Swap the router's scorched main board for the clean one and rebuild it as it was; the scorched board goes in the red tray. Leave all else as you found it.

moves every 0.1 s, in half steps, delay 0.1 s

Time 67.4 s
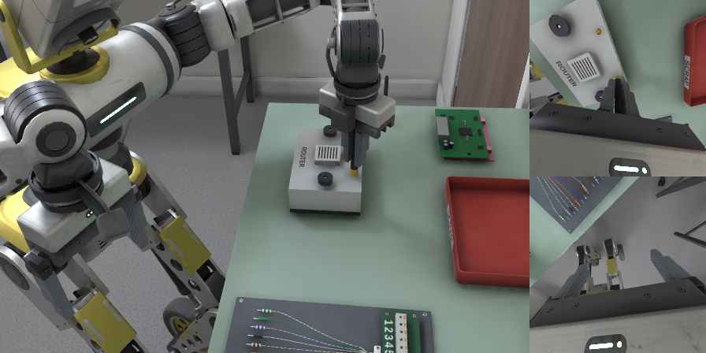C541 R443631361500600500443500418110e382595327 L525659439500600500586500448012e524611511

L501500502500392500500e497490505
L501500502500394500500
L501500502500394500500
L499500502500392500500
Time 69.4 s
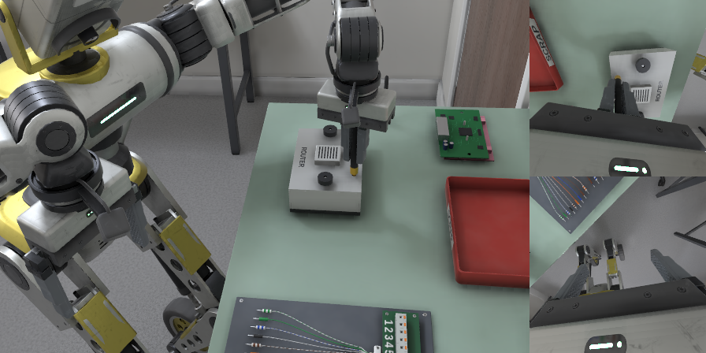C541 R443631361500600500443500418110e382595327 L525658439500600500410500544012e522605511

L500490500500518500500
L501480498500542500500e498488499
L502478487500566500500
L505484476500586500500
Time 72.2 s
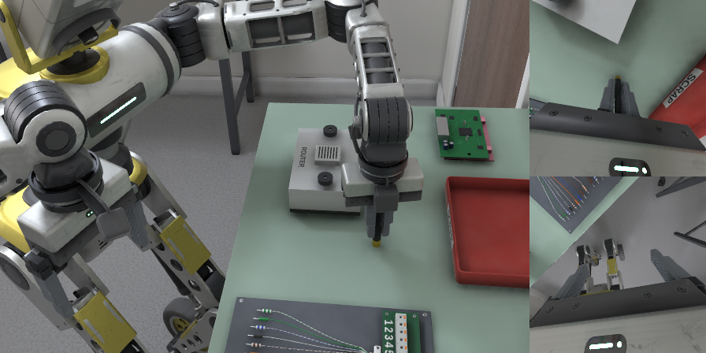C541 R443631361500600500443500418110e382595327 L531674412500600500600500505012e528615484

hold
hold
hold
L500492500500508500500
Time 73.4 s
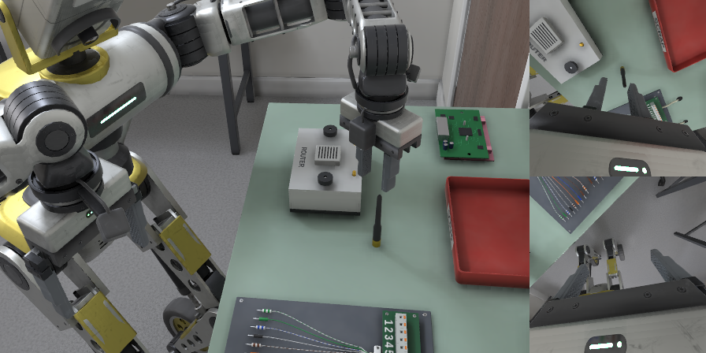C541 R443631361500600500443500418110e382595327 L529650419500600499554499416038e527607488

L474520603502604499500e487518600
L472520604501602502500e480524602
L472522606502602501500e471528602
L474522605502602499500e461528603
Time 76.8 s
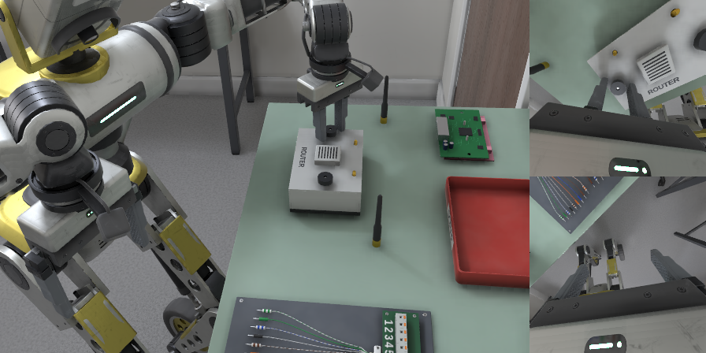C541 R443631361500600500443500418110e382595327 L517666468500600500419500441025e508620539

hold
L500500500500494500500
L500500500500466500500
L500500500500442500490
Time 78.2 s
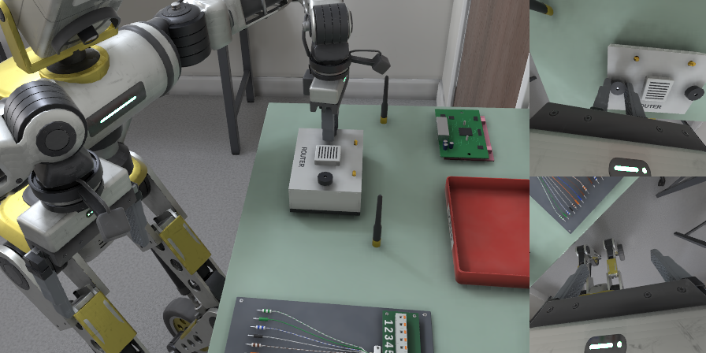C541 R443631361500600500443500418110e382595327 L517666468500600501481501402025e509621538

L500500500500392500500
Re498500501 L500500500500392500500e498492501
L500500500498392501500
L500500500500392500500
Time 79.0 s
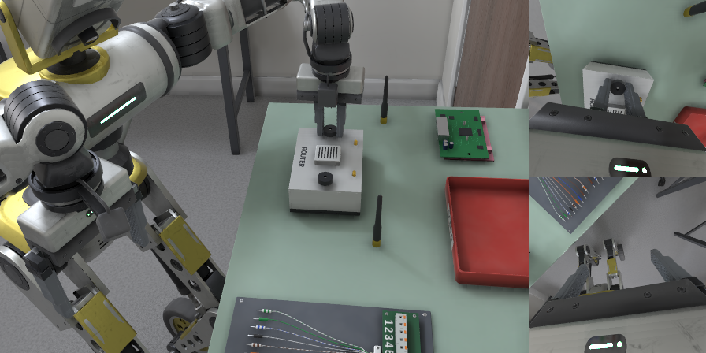C541 R443631361500600500443500418110e382595327 L517666468500600500600500498025e508620538

L500500500500392500500
L500500500500392500500
L500500500500392500500
L500500500500392500500
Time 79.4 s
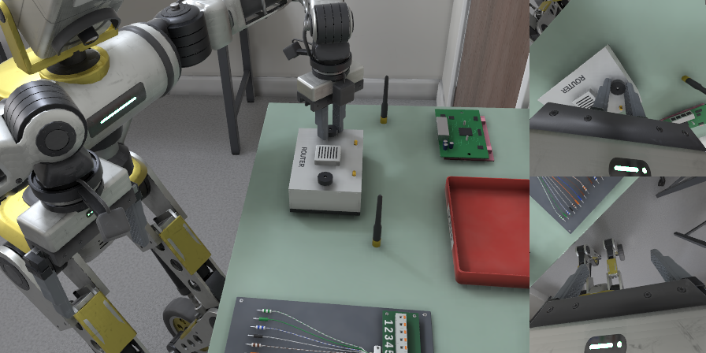C541 R443631361500600500443500418110e382595327 L517666468499600500576500564025e508621539

L500500500500392500500e498494501
L500500500500392500500
L500500500500392500500
L500500500500392500500
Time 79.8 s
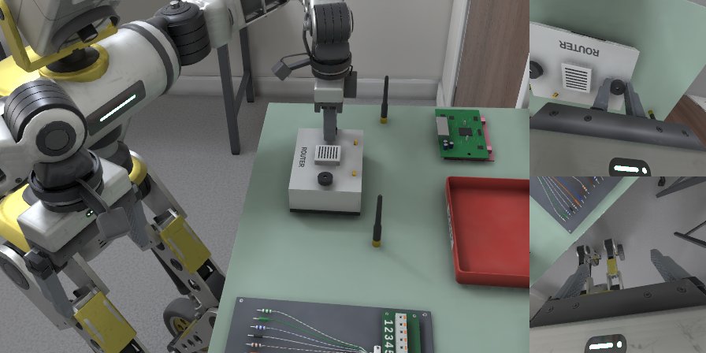C541 R443631361500600500443500418110e382595327 L517666468500600500495500600025e508620539

L500500500500392500500
L500500500500392500500
L500500500500392500500
L500500500500398500500
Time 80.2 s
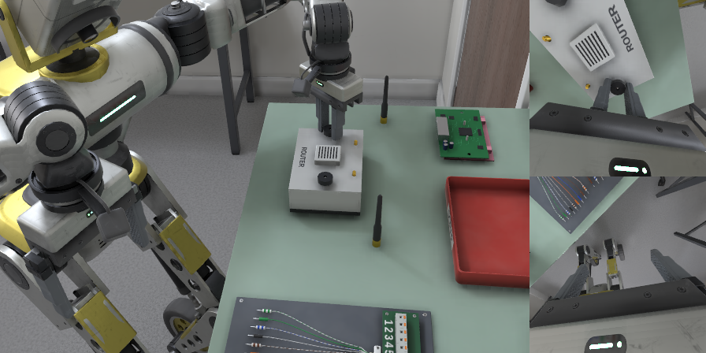C541 R443631361500600500443500418110e382595327 L517666468500600500423500564025e508620539

L500500500500436500500
hold
hold
L500500500500500500500
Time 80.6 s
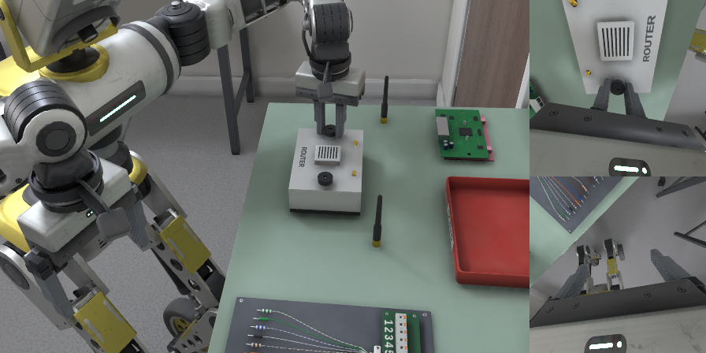C541 R443631361500600500443500418110e382595327 L517666468500600500408500540025e508620539

L500500500500500500510
hold
hold
hold
L500500500500508500500
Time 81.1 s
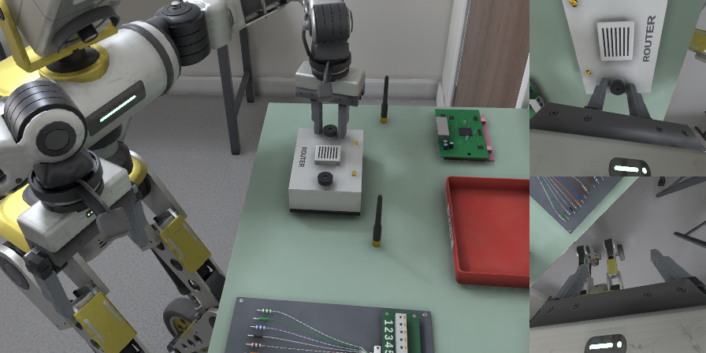C541 R443631361500600500443500418110e382595327 L517666468500600500408500540035e508620539

L500500500500544500500
L500500500500584500500
L500500500500602500500
L500500500500606500500
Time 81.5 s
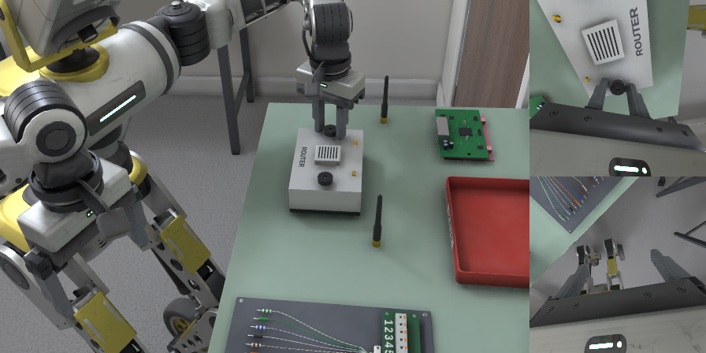C541 R443631361500600500443500418110e382595327 L517666468500600500433500575035e508621539

L500500500500606500500
L500500500500606500500
L500500500500606500500
L500500500500606500500
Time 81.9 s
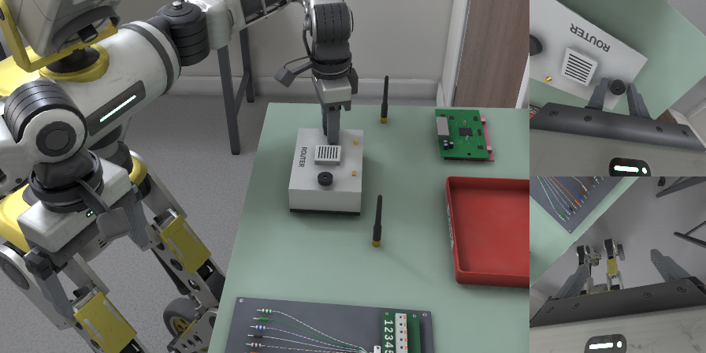C541 R443631361500600500443500418110e382595327 L517666468500600500508500600035e508621538

L500500500500604500500
L500500500500604500500
L500500500499606498500e498494501
L500500500499606498500
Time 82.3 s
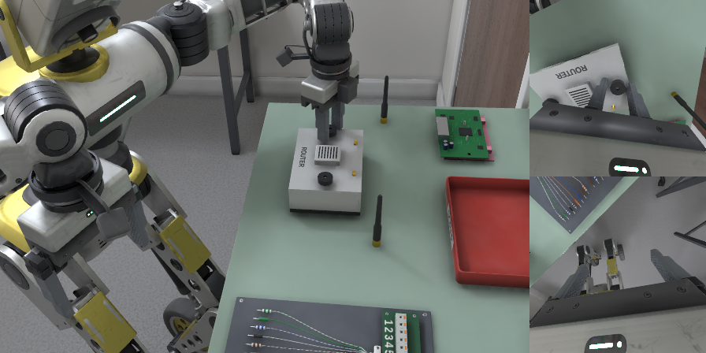C541 R443631361500600500443500418110e382594327 L517666468500600500577500564035e509621538

L500500500500606500500
L500500500501606502500
L500500500500606500500
L500500500500606500500
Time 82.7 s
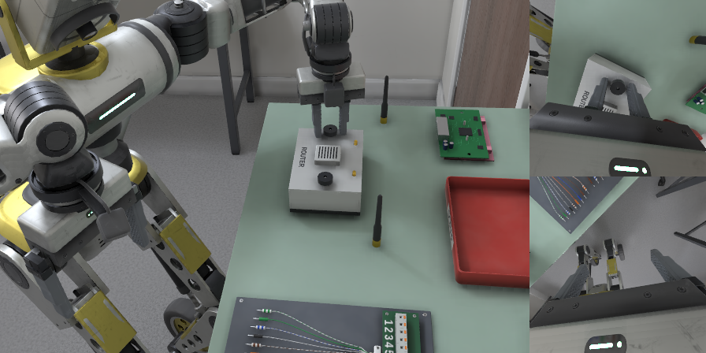C541 R443631361500600500443500418110e381594327 L517666468500600500600500498035e509621538

L500500500500606500500
L500500500500606500500
L500500500500606500500
L500500500500606500500
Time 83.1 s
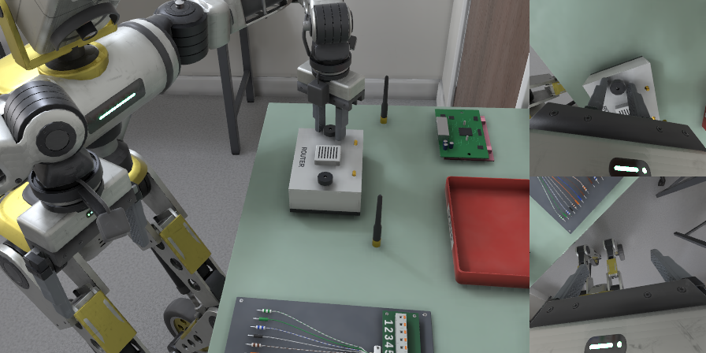C541 R443631361500600500443500418110e381594327 L517666468500600500560500420035e509622538

L500500500500604500500
Re501500502 L500500500500604500500e498494501
L500500500500606500500
L500498500500606500500
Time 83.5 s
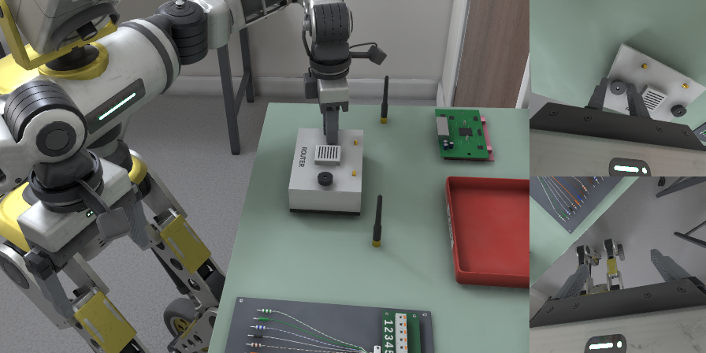C541 R443631361500600500443500418110e381594327 L517666468500600500494500400035e508621538

L500500500500606500500
L500500500500598500500
L500500500500560500500
L500500500500522500500
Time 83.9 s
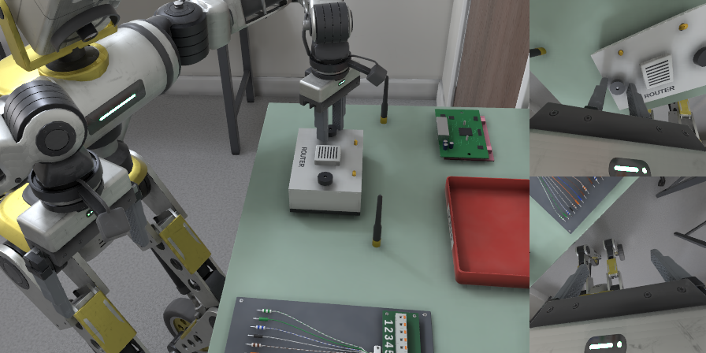C541 R443631361500600500443500418110e381594327 L517666468500600500422500437035e508621539

hold
hold
L500500500500498500485
hold
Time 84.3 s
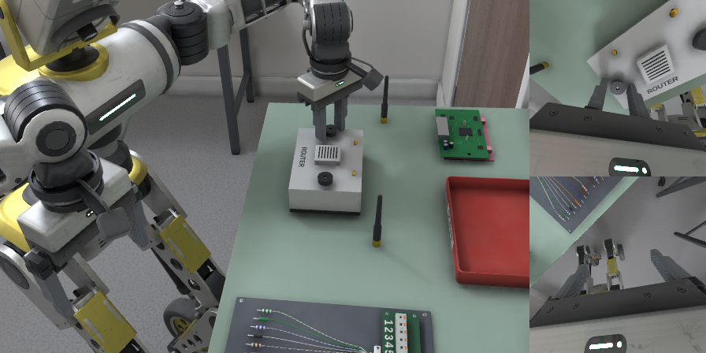C541 R443631361500600500443500418110e381594327 L517666468500600500419500441035e508621539

L500500500500500500493
hold
L500500500500492500500
L500500500500456500500
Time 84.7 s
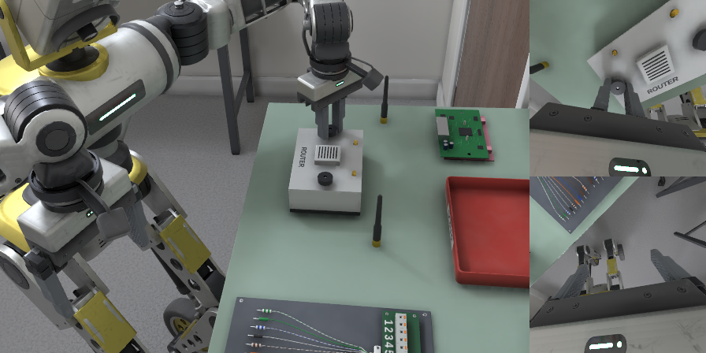C541 R443631361500600500443500418110e381594327 L517666468500600500421500439024e508621539

L500500500500416500500
L500500500500398500500
L500500500500394500500
L500500500500394500500
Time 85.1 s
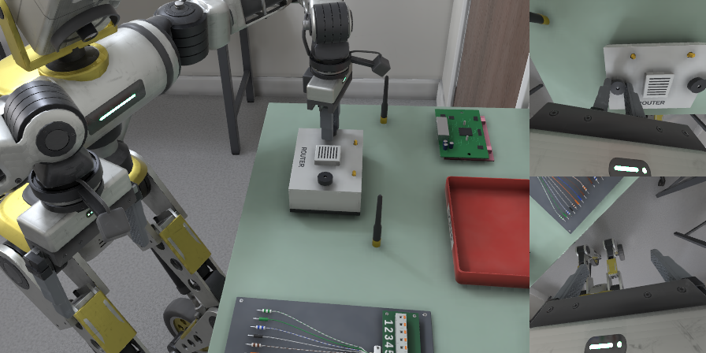C541 R443631361500600500443500418110e381594327 L517666468500600500480500402024e508622539

Re501500502 L500500500500394500500e500494500
L500500500500394500500
L500500500500394500500
L500500500500394500500
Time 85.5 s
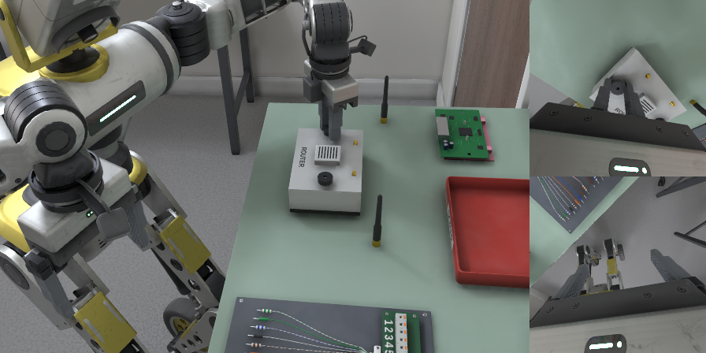C541 R443631361500600500443500418110e381594327 L517666468500600500557500418024e508621538

L500500500500394500500
L500500500500394500500
L500500500500394500500
L500500500500394500500
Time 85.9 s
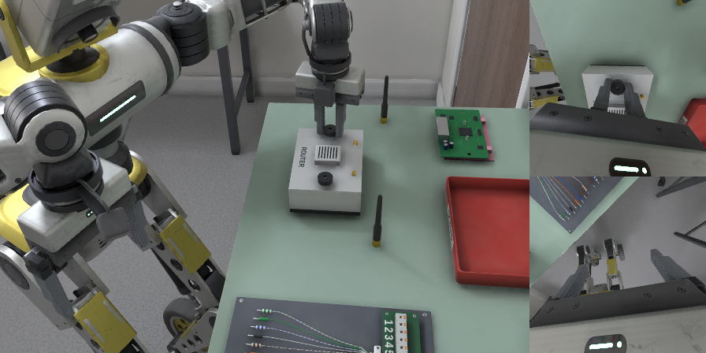C541 R443631361500600500443500418110e381594327 L517666468500600500599500484024e509621538

L500500500500394500500
L500500500500394500500
L500500500498394501500e498494501
Re501504498 L500500500498396501500
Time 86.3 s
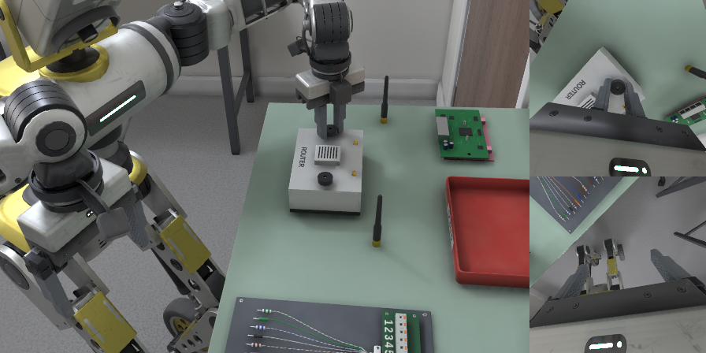C541 R443631361500600500443500418110e381594327 L517666468500600500580500560024e508621539

L500500500500396500500
L500500500501394502500
Re500500500 L500500500500394500500e500492500
L500500500500394500500
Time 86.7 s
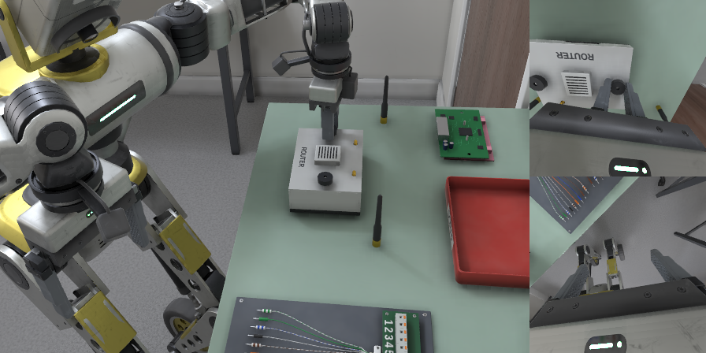C541 R443631361500600500443500418110e382595327 L517666468500600500522500598024e508621538

L500500500500394500500
L500500500500394500500
L500500500500394500500
L500500500498394501500
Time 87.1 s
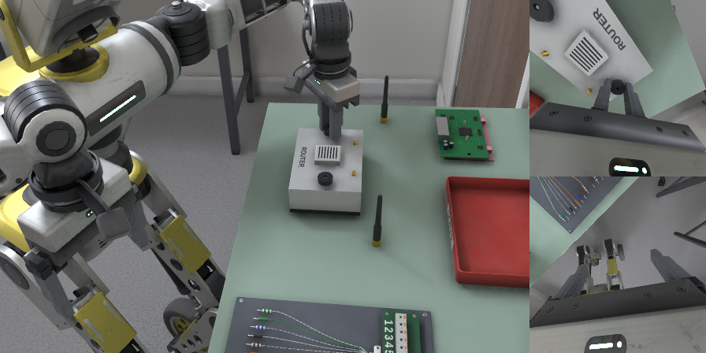C541 R443631361500600500443500418110e382595327 L517666468500600500437500578023e508621538

L500500500498402501500
L500500500500438500500
L500500500500478500500
hold
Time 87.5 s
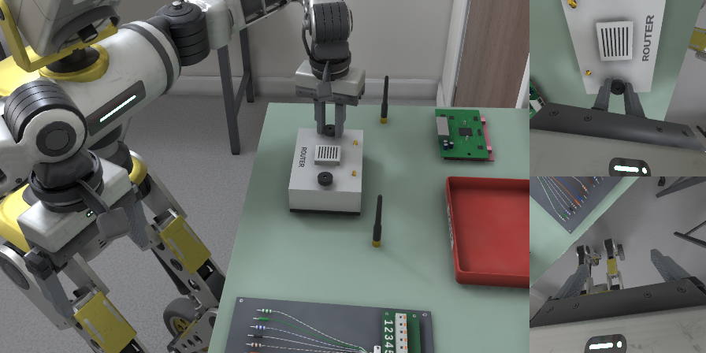C541 R443631361500600500443500418110e382595327 L517666468500600500408500540023e508621539

hold
L500500500500500500512
hold
hold
hold
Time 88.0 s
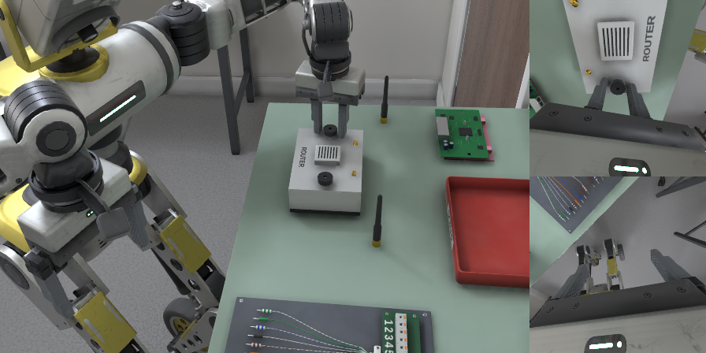C541 R443631361500600500443500418110e382595327 L517666468500600500408500540035e508621539

L500500500500524500500
L500500500500568500500
L500500500500596500500
L500500500500604500500
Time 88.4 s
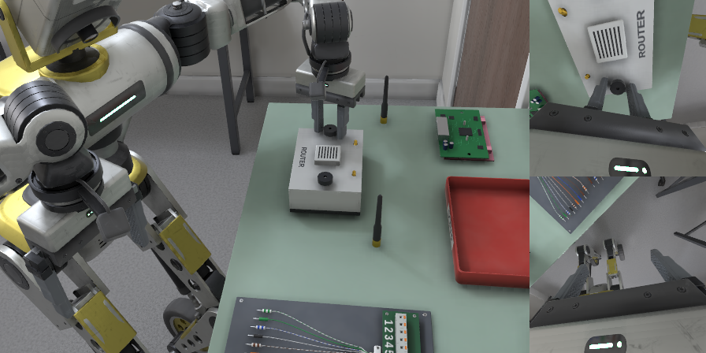C541 R443631361500600500443500418110e382595327 L517666468500600500420500560035e508621539

L500500500500606500500
Re500500500 L500500500500606500500e500494500
L500500500500606500500
L500498500500606500500
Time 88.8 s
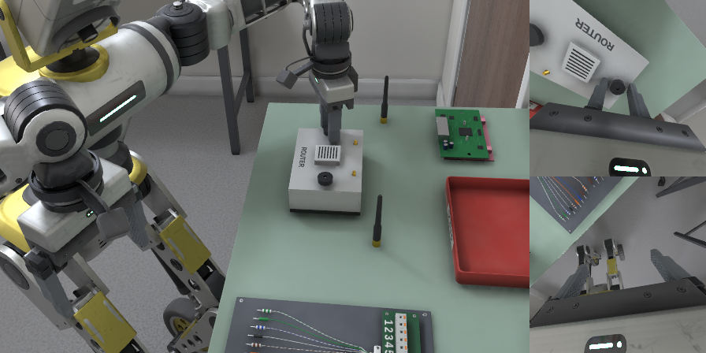C541 R443631361500600500443500418110e382595327 L517666468500600500488500599035e508621539

L500500500500606500500
L500500500500606500500
L500500500500604500500
L500500500500604500500
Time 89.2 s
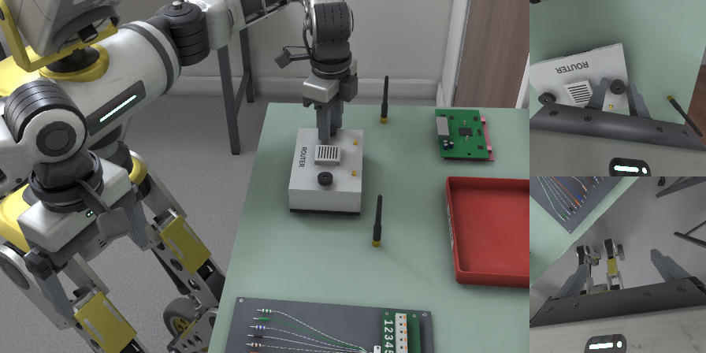C541 R443631361500600500443500418110e382595327 L517666468500600500563500577035e509621538

L500500500500606500500
L500500500500606500500
L500500500500606500500
Re500500500 L500500500500606500500e499494502
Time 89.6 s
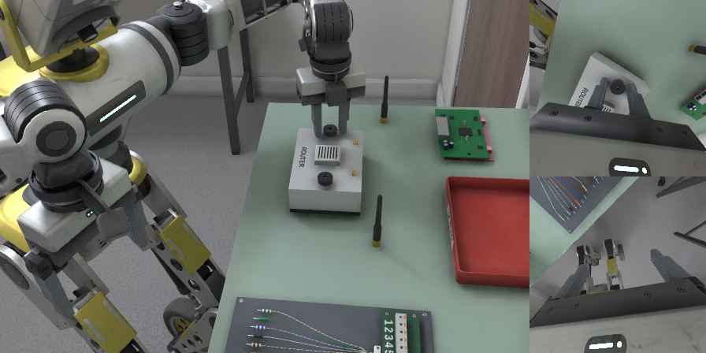C541 R443631361500600500443500418110e382595327 L517666468500600501600500508035e509621538

L500500500500606500500
L500500500500606500500
L500500500500606500500
L500500500500606500500
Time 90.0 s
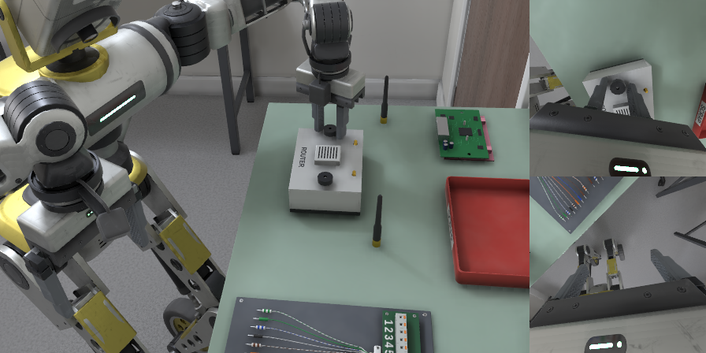C541 R443631361500600500443500418110e382595327 L517666468500600501575500434035e509621538

L500500500500606500500
L500500500500604500500
L502500499500604500500
L500500500500606500500
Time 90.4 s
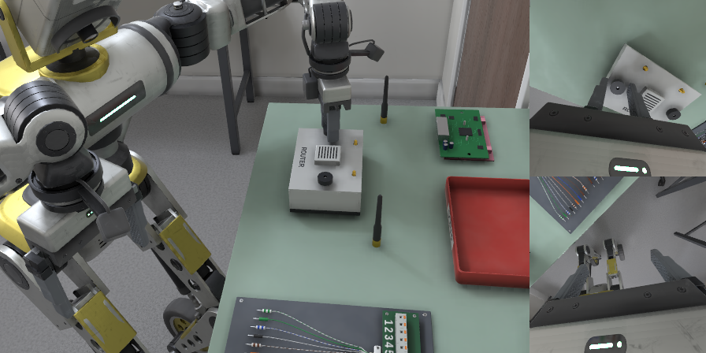C541 R443631361500600500443500418110e382595327 L517666468500600500495500400035e509621538

L500500500500606500500
L500500500500606500500
L500500500500582500500
L500500500500538500500
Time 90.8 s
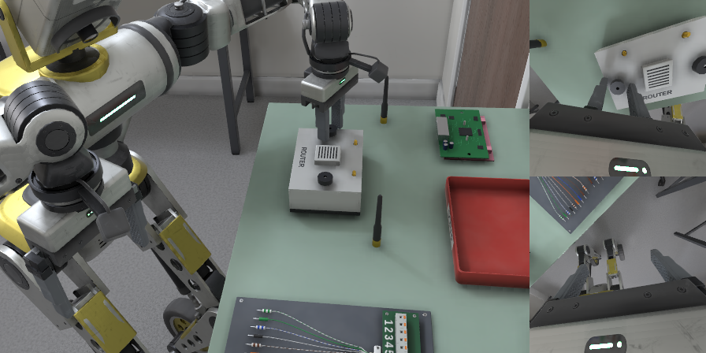C541 R443631361500600500443500418110e382595327 L517666468500600500431500428035e508622538

L500500500500510500500
hold
hold
L500500500500498500484
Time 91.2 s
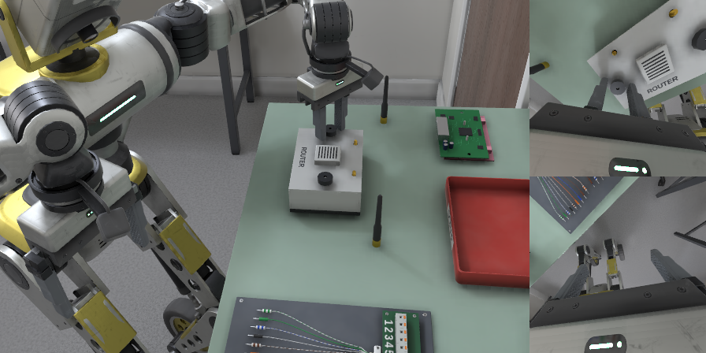C541 R443631361500600500443500418110e382595327 L517666468500600500419500441035e508622539

hold
hold
hold
Re500500500 L500500500500476500500e500492500
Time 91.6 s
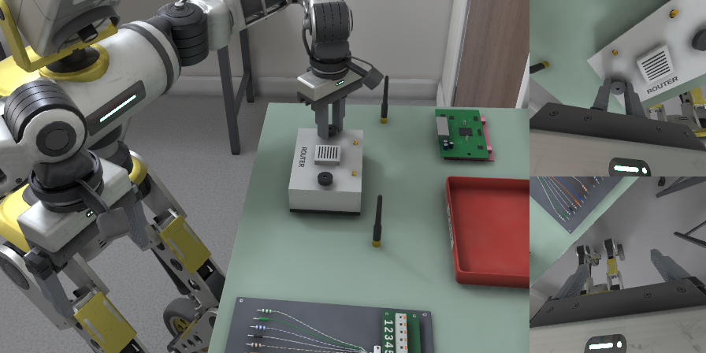C541 R443631361500600500443500418110e382595327 L517666468500600500420500440025e508622539

L500500500500434500492
L500500500500404500500
L500500500500396500500
L500500500500394500500
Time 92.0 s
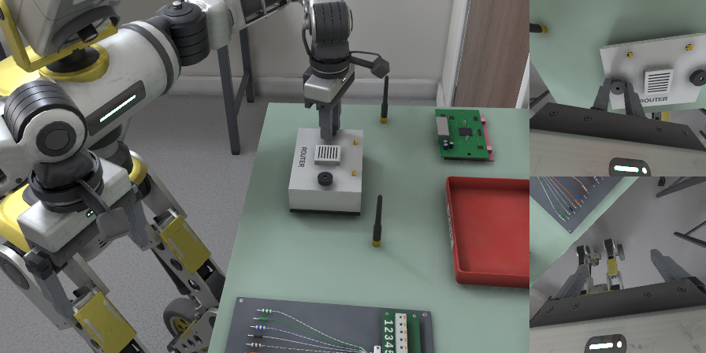C541 R443631361500600500443500418110e382595327 L517666468500600500461500408025e508621539

L500500500500394500500
L500500500500394500500
L500500500500394500500
L500500500500394500500
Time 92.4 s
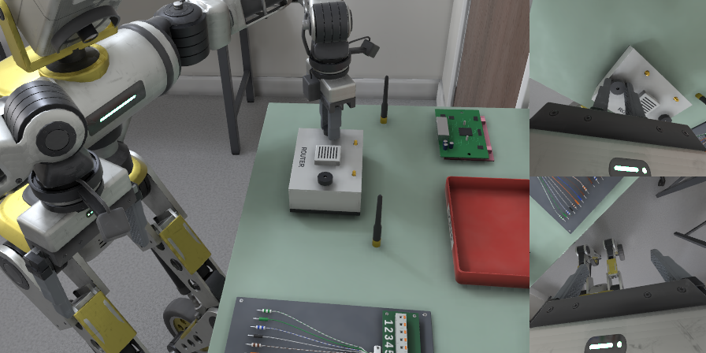C541 R443631361500600500443500418110e382595327 L517666468500600500548500413025e509621538

L500500500500394500500
L500500500500394500500
Re500500500 L500500500500396500500e500492500
L500500500498396501500
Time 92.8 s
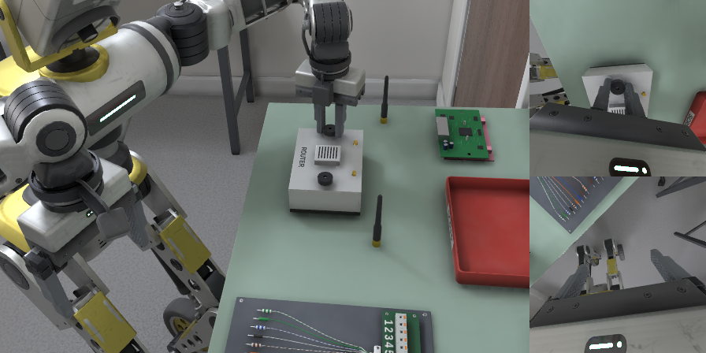C541 R443631361500600500443500418110e382595327 L517666468500600501597500474025e509621538

L500500500498394501500
L500500500500394500500
L500500500500394500500
L500500500500394500500
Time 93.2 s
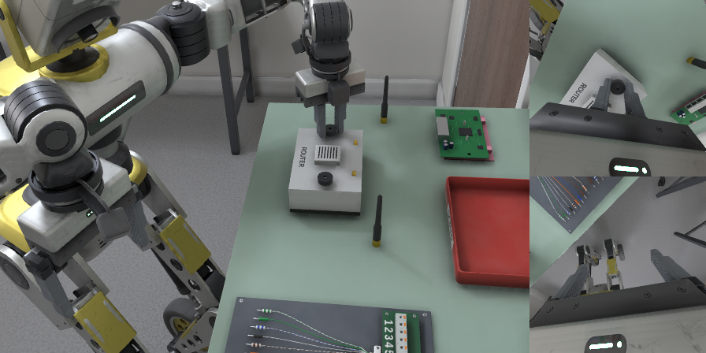C541 R443631361500600500443500418110e382595327 L517666468500600500590500543025e508621539

L500498500500394500500
L500498500498394501500
L500498500498394501500
L500498500500394500500
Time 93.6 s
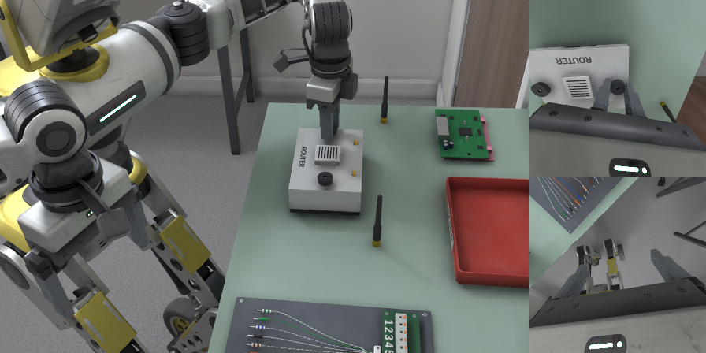C541 R443631361500600500443500418110e382595327 L517666468500600500532500595025e508621538

L500498500500394500500
L500498500498394501500
Re500500500 L500498500498394501500e499492502
L500498500500394500500
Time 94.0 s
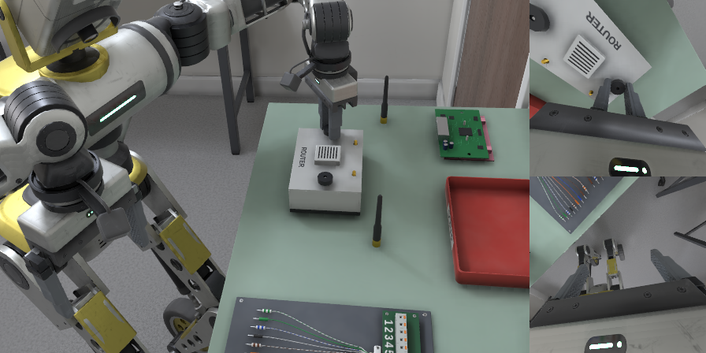C541 R443631361500600500443500418110e382595327 L517666468500600500445500583025e508621539

L500498500500394500500
L500498500500418500500
L500498500500462500500
L500498500500490500500
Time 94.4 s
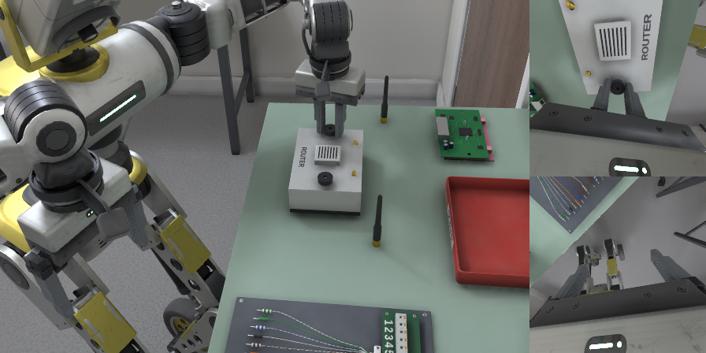C541 R443631361500600500443500418110e382595327 L517666468500600500409500540025e508620539

hold
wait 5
L500496500500500500511
hold
L500498500
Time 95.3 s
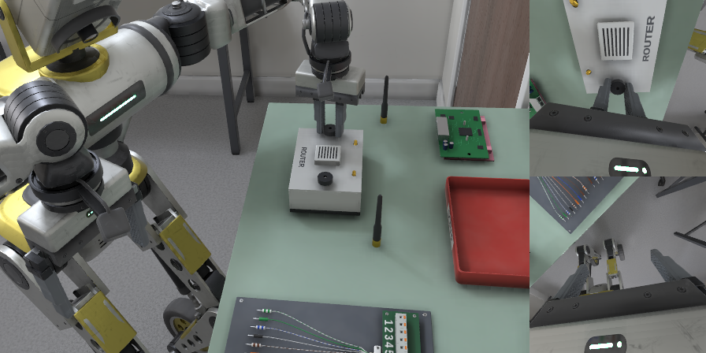C541 R443631361500600500443500418110e382595327 L517665468500600500408500540036e508620539

hold
L500500500500524500500
L500500500500568500500
L500500500500596500500
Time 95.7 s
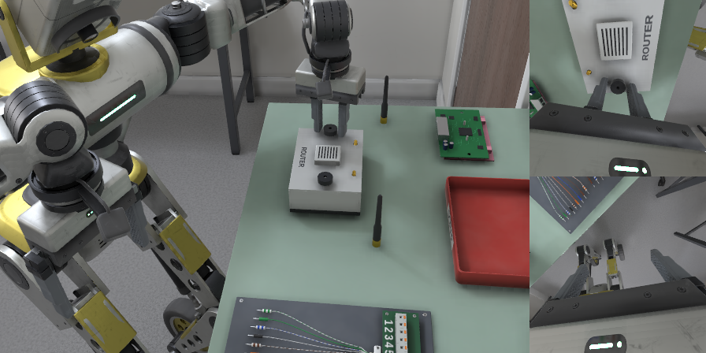C541 R443631361500600500443500418110e382595327 L517665468500600500411500546036e508620538

L500502500500604500500
L500500500500606500500
L500500500500606500500
L500500500500606500500
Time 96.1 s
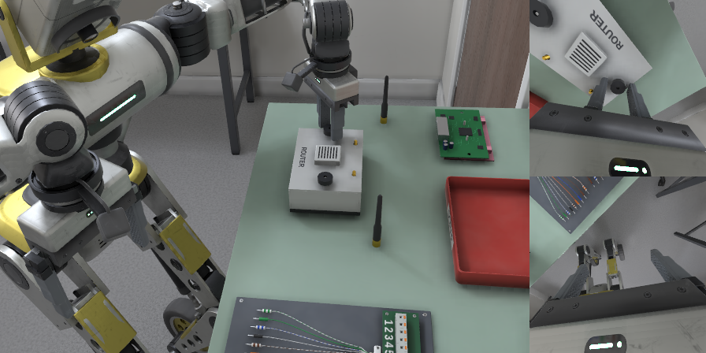C541 R443631361500600500443500418110e382595327 L517665468500600500478500598036e508621538

L500500500500606500500
Re500500500 L500500500500606500500e500494500
L500500500500606500500
L500500500500604500500
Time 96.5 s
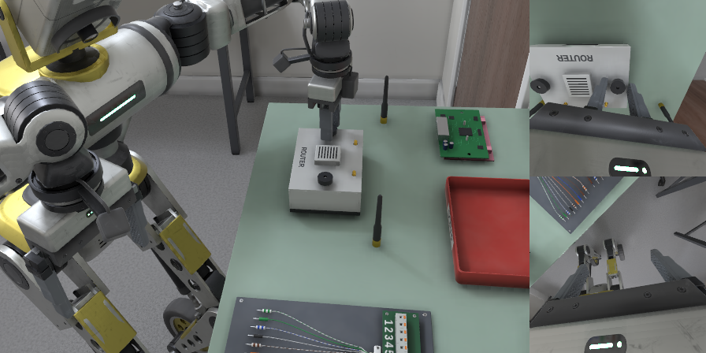C541 R443631361500600500443500418110e382595327 L517665468500600500555500583036e509620538

L500500500500604500500
L500500500500606500500
L500500500500606500500
L500500500500606500500
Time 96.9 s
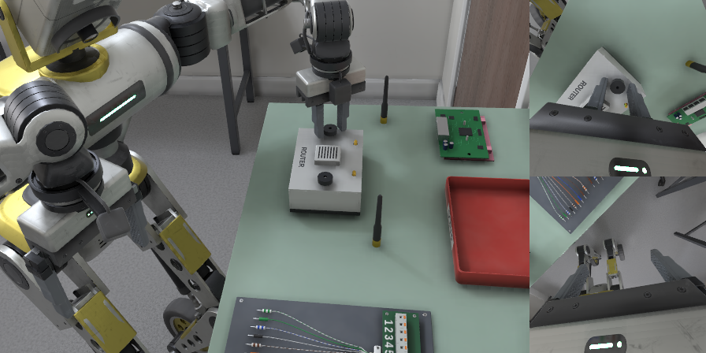C541 R443631361500600500443500418110e382595327 L517665468500600500596500528036e509621538

L500500500500606500500
L500500500500606500500
L500500500500606500500
L500500500500606500500
